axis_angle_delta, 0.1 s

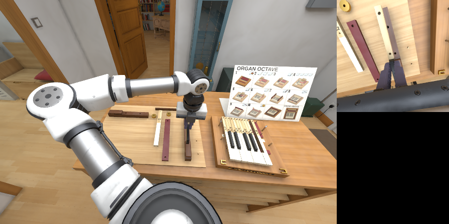R 591 -58 1029, 1 0 -100, -4 -100 0, 9. Base. Camera 251 6 1459, 70 5 -71, 7 -100 0

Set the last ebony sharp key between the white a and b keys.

position: 0.2 -6.4 0.0; rotation: -0.06 -0.17 -0.98 0.5; gripper: 0.0
base: 0.0 0.0 0.0
